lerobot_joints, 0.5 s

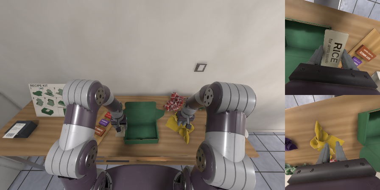R joints 12 11 28 108 1 29 -13, 404 -261 1021, 6 -1 -100, 0 100 -1, 22. L joints -7 20 21 114 0 25 9, 390 151 990, 0 0 -100, -3 100 0, 57. Torso joints 773. Base. Camera 25 0 1653, 72 0 -69, 0 -100 0
{"right_j1.pos": 12.2, "right_j2.pos": 11.4, "right_j3.pos": 27.8, "right_j4.pos": 107.7, "right_j5.pos": 0.9, "right_j6.pos": 29.5, "right_j7.pos": -13.3, "right_grip.pos": 23, "left_j1.pos": -6.6, "left_j2.pos": 19.6, "left_j3.pos": 21.0, "left_j4.pos": 114.1, "left_j5.pos": -0.3, "left_j6.pos": 25.3, "left_j7.pos": 8.6, "left_grip.pos": 61, "t1.pos": 772.5, "forward.pos": 0.0, "left.pos": 0.0, "turn_left.pos": 0.0}

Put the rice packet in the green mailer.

{"right_j1.pos": 12.3, "right_j2.pos": 11.5, "right_j3.pos": 27.8, "right_j4.pos": 107.6, "right_j5.pos": 1.0, "right_j6.pos": 29.5, "right_j7.pos": -13.4, "right_grip.pos": 23, "left_j1.pos": -14.1, "left_j2.pos": 22.5, "left_j3.pos": 20.4, "left_j4.pos": 110.4, "left_j5.pos": -0.4, "left_j6.pos": 26.7, "left_j7.pos": 16.2, "left_grip.pos": 50, "t1.pos": 772.5, "forward.pos": 0.2, "left.pos": 0.0, "turn_left.pos": 0.0}
